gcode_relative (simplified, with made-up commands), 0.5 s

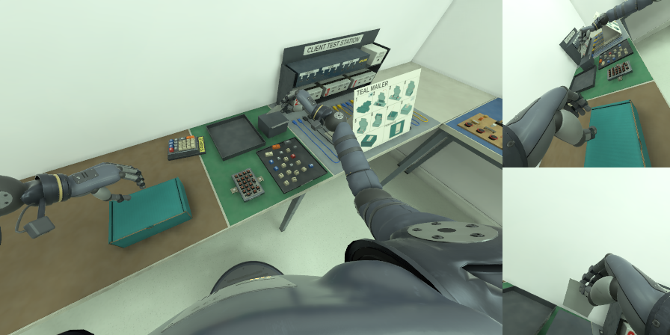R 699 -314 1007, 64 54 -55, 57 14 81, 0, tips 16 43 123, 21 52 125, 2 50 125, -11 45 119, -27 48 108. L 430 250 995, 12 -17 -98, -56 80 -21, 31, tips 15 -24 124, 21 -70 125, 4 -70 125, -13 -70 122, -27 -73 109. Base. Head -15 54. Camera 121 -19 1426, 57 -15 -81, -26 -97 0

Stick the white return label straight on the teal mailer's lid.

T1 G91 G1 X-32.4 Y67.9 Z3.2 A-3.1 B13.4 C-4.6 S0.0
T2 G91 G1 X0.0 Y0.0 Z0.0 A0.0 B0.0 C0.0 S31.1
